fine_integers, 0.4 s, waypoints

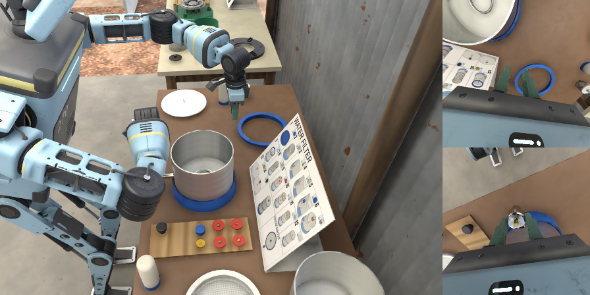R 332 -11 117, 0 0 -100, 13 99 0, 37. L 607 130 222, 0 1 -100, -5 100 1, 26. Base. Camera 517 -806 962, 3 72 -69, 100 -5 -1
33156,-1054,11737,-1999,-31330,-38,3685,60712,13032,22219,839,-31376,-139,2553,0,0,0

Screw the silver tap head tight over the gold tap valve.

33154,-1054,11637,-16128,-26952,-28,2690,60723,13048,22220,841,-31376,-141,2553,-1,-2,1
